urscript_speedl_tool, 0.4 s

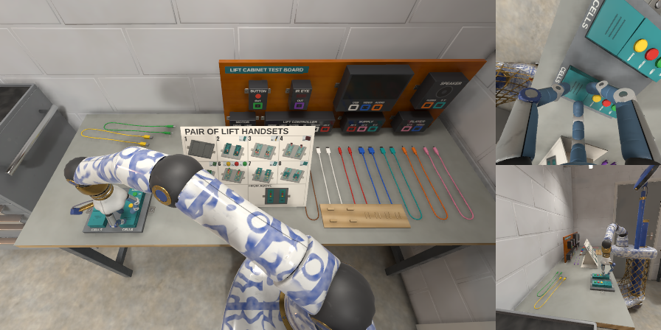R -409 738 322, 0 100 -1, 1 1 100, 29, tips 0 -23 146, 19 11 146, -19 11 146. Base. Camera 795, 0 82 58, 100 0 0

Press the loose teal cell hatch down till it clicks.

speedl(in_tool([0.001, 0.001, 0.009, 0.00, 0.00, 0.00]), a=5)
rq_move(198)
set_thumb([0.000, -0.009, 0.004])
set_index([0.009, 0.006, 0.007])
set_middle([-0.009, 0.005, 0.007])
set_base([0.000, 0.000, 0.000])
